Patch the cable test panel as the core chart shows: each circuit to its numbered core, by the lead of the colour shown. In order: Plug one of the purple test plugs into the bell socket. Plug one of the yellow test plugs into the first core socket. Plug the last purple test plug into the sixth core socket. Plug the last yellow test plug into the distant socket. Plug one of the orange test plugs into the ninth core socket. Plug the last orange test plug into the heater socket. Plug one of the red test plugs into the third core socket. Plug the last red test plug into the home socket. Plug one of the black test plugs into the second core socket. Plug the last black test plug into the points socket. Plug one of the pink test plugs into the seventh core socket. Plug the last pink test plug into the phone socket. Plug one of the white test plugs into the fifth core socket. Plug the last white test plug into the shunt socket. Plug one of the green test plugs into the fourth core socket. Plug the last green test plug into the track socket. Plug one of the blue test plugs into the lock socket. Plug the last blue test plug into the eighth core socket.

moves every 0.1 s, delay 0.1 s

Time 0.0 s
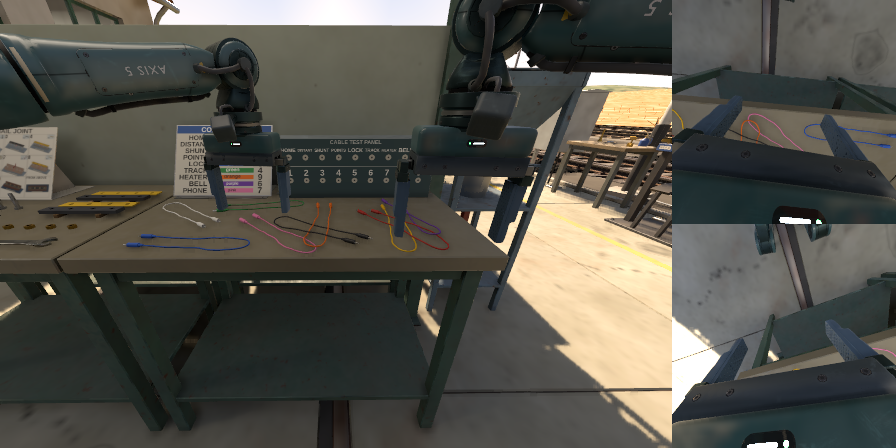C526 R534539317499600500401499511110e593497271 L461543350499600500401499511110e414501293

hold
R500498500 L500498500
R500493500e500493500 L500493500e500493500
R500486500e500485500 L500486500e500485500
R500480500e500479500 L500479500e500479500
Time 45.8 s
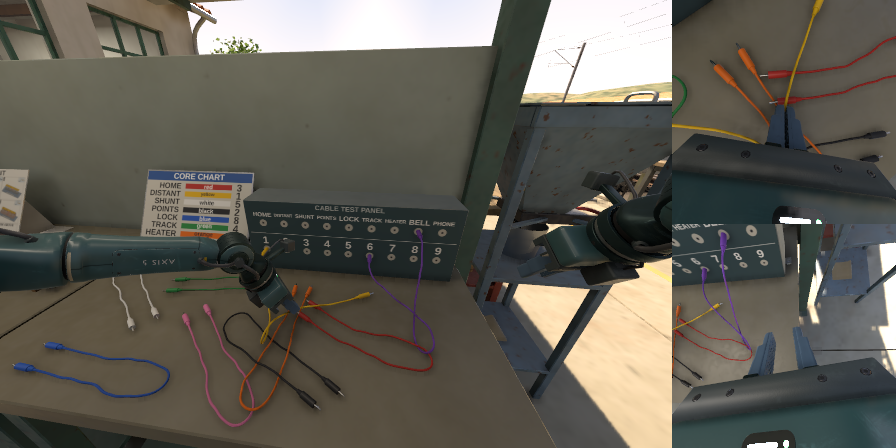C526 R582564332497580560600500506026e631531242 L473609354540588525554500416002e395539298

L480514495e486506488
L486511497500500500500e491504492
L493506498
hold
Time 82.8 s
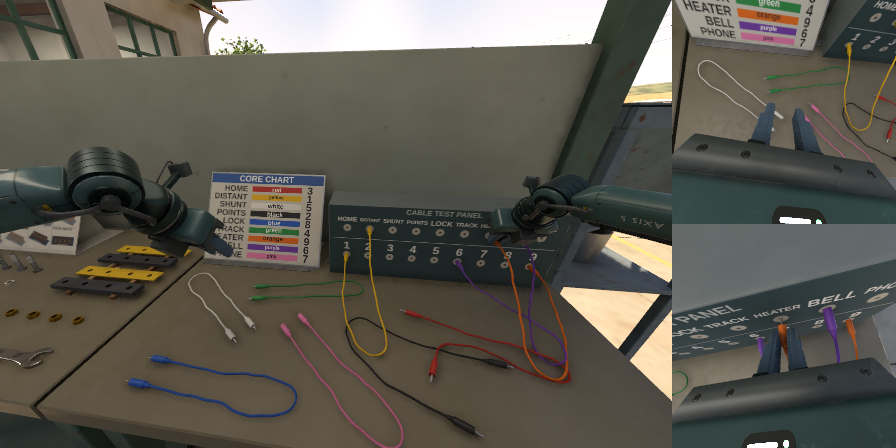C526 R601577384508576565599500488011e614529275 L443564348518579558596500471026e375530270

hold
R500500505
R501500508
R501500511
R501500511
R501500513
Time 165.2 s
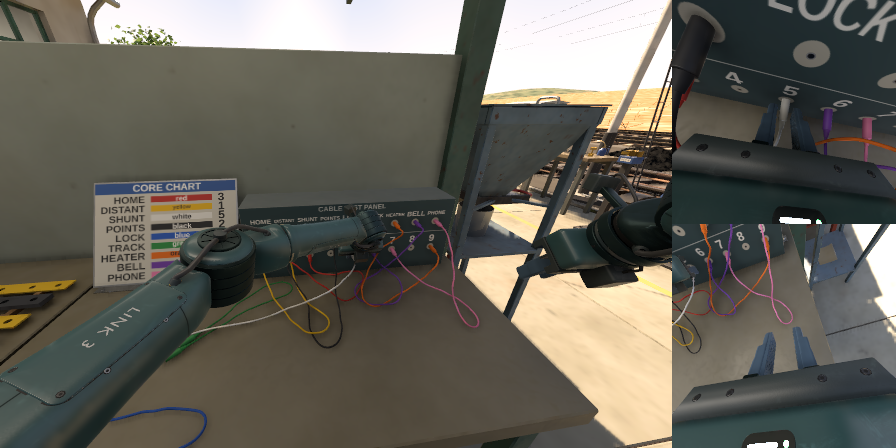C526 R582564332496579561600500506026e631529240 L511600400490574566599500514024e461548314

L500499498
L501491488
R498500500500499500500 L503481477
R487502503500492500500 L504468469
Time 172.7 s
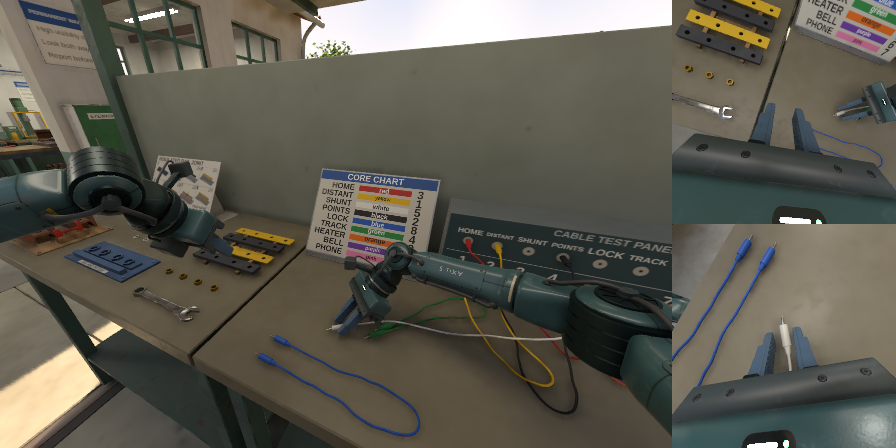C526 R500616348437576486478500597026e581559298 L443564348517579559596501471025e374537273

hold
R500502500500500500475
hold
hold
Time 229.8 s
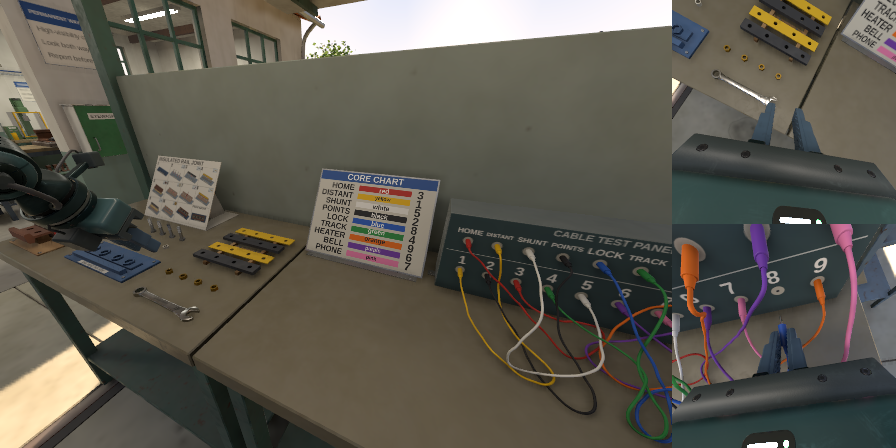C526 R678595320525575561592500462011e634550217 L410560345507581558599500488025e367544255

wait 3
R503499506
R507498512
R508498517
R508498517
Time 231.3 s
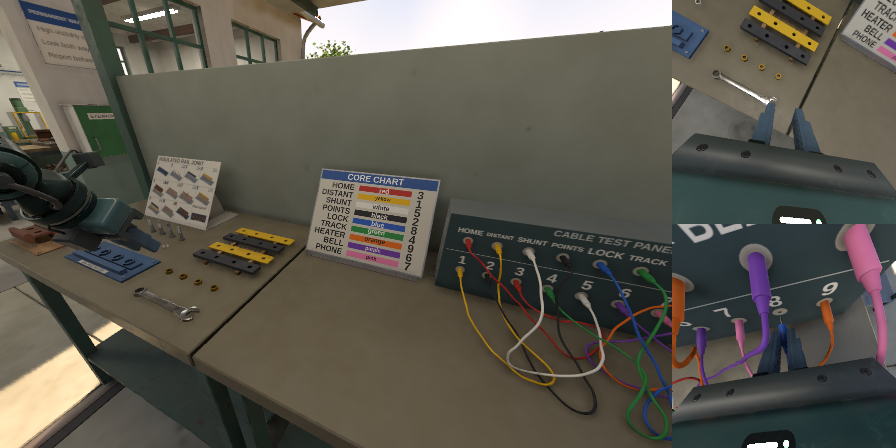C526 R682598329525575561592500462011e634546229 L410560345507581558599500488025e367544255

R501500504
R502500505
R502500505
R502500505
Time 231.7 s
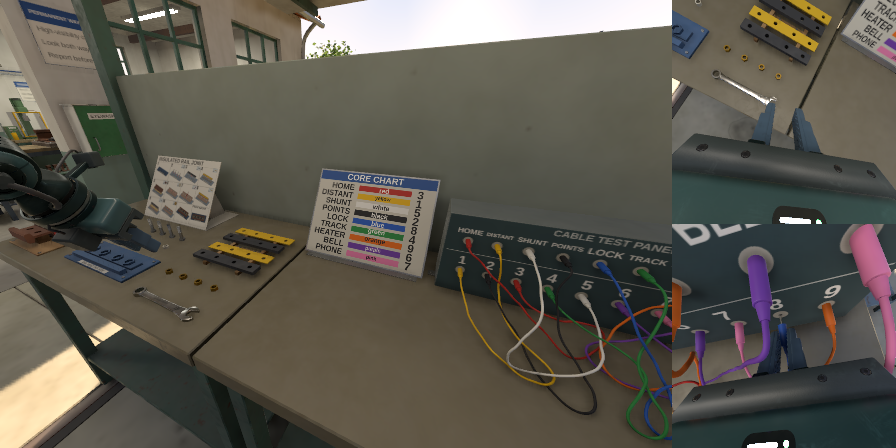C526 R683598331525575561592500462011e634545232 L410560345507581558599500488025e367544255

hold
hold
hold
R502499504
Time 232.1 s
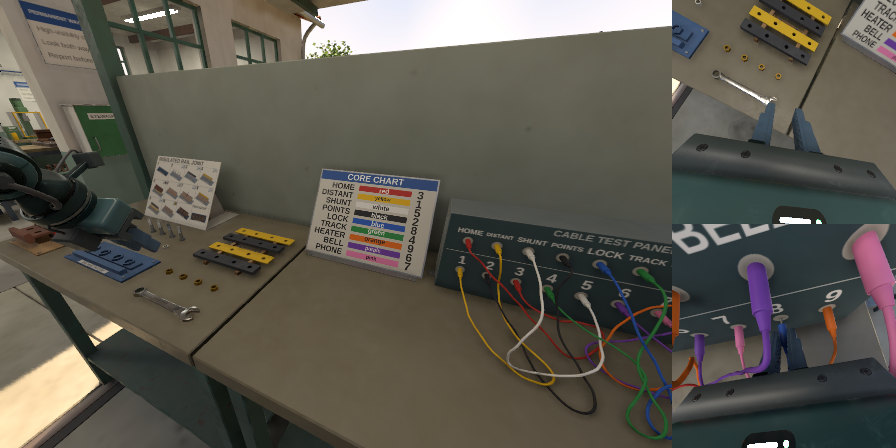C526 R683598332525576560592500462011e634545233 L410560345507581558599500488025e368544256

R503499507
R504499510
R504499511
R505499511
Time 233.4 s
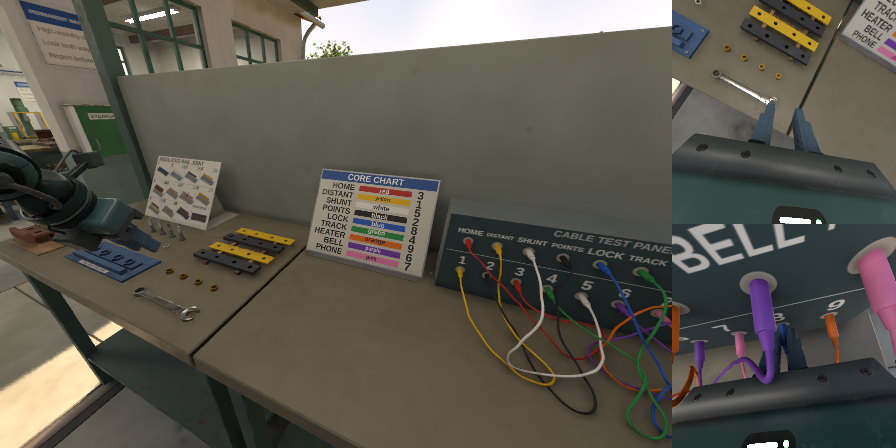C526 R685598334525576560592500462011e634544237 L410560345507581558599500488025e368544256

hold
hold
hold
hold
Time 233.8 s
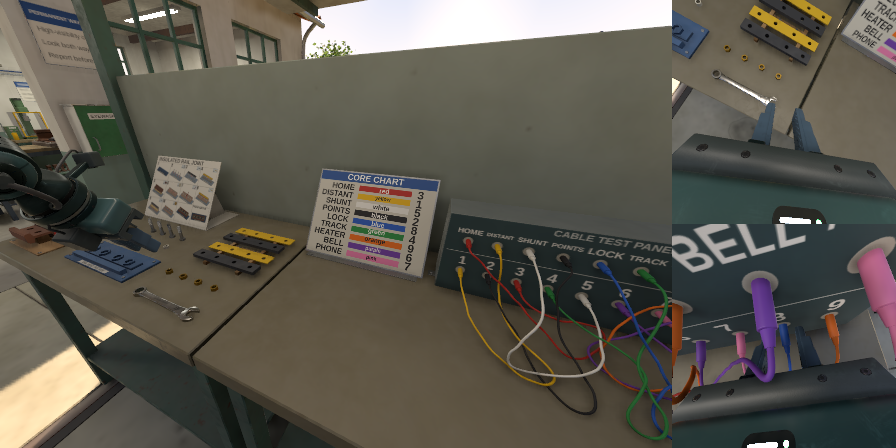C526 R684598334525575561592500462032e634544236 L410560345507581558599500488025e367544255

R499500498
R495496488
R490491476
R485486462
R481483455
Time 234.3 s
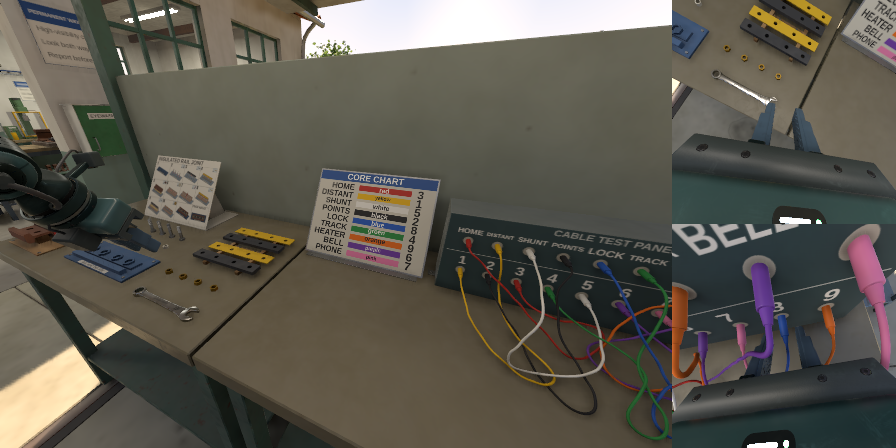C526 R682596329525575561592500462032e634546229 L410560345507581558599500488025e367544255

R479479451
R478475454500500500538
R475470466501500500500
R470469480503499499500e491516476
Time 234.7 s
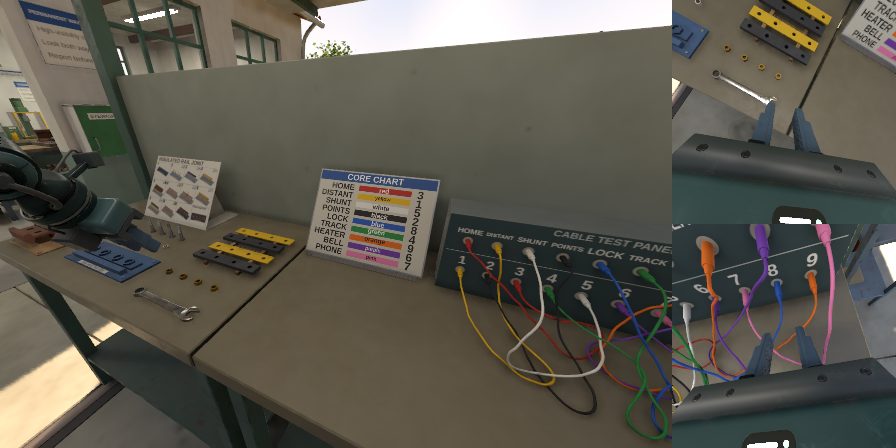C526 R674588310526575561592500461037e632555207 L410560345507581558599500488025e367544256

R458477489505497498500
R449487494507496497500
R446485495508496497500e489512480
R446477496509496498500e490513484
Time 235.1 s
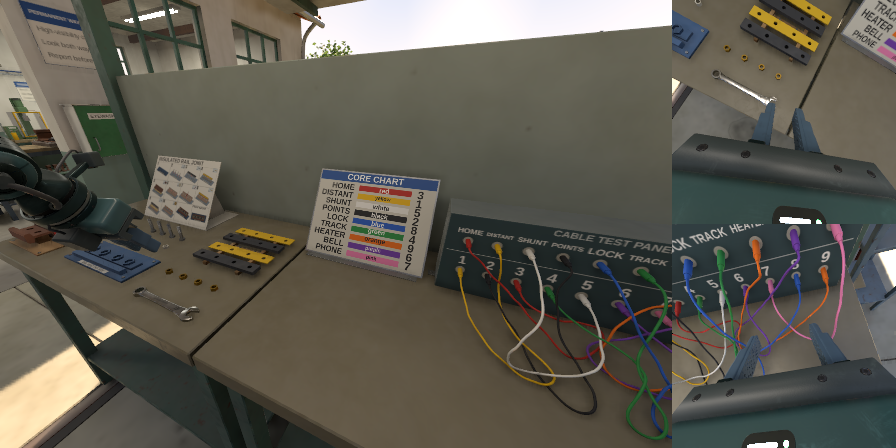C526 R658578303526570567593499464070e628561196 L410560345507581558599500488025e367544256

R448474496508497498500e492512488
R449473496508497498500e495507494
R455476496507497498500e497505496
R463480497506497498500e498503499
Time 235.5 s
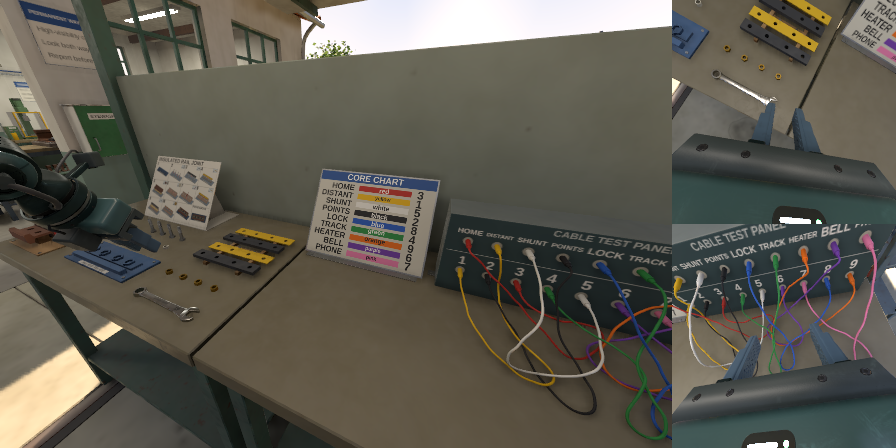C526 R636568301526560576595500468070e624566191 L410560345507581558599500488025e367544256

R472485498504498499500e500501501
R481490499503498500500
R490495500
hold
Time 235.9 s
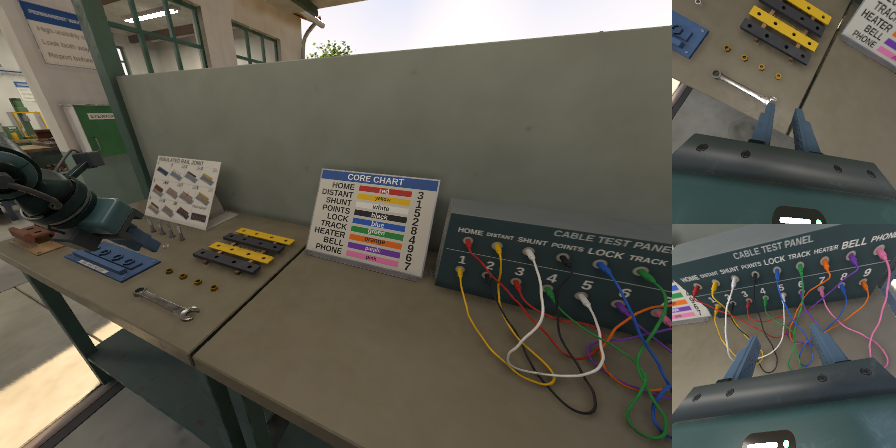C526 R623561300525554580596500471070e624566190 L410560345507581558599500488025e368544256

hold
hold
hold
hold
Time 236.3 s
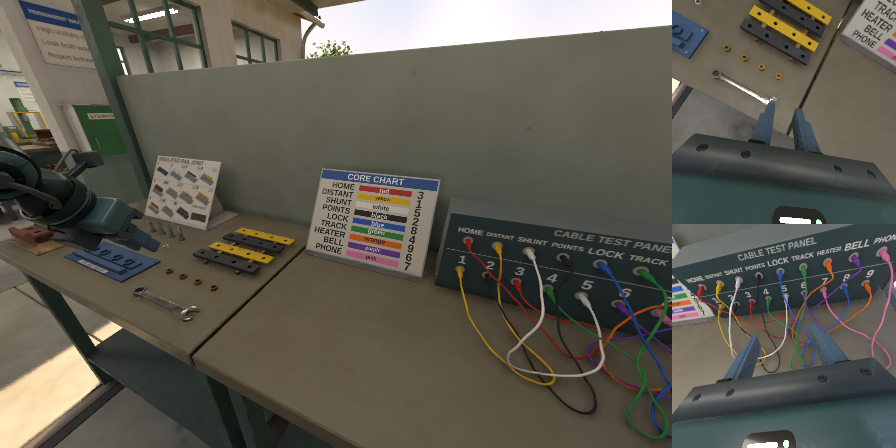C526 R622561300524554581596500471070e624566190 L410560345507581558599500488025e367544256

hold
hold
hold
hold
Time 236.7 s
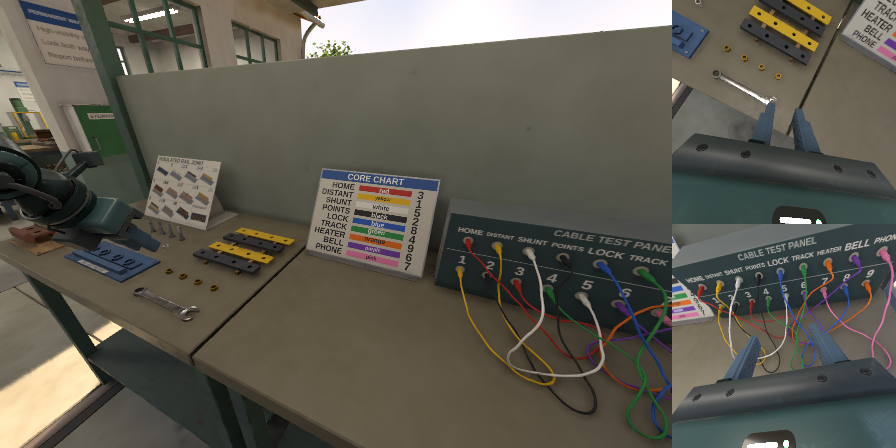C526 R622561300524554581596500472070e624566190 L410560345507581558599500488025e367544256

done
